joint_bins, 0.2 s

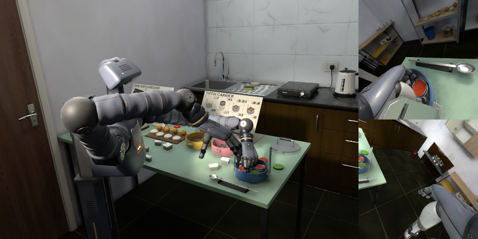R joints -6 130 26 121 105 -56 50, 463 -270 323, 0 0 -100, 100 0 0, 96, tips 15 -12 123, 21 106 124, 4 106 125, -13 107 122, -28 104 102. L joints 66 33 -64 69 100 -75 -47, 583 131 38, -17 -4 -98, -21 98 0, 27, tips 15 -18 124, 15 -74 125, 6 -45 63, -10 -43 56, -22 -42 51. Torso joints 628. Base. Camera 440 -1147 764, -11 94 -33, 99 9 -7

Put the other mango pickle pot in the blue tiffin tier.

128 128 128 128 128 128 128 255 128 128 128 128 128 128 128 128 128 128 128 128 128 128 128 128 128 128 128 128 128 128 34 128 142 132 127 115 132 128 128 128 128 128 128 128 128 128 128 128 128 128
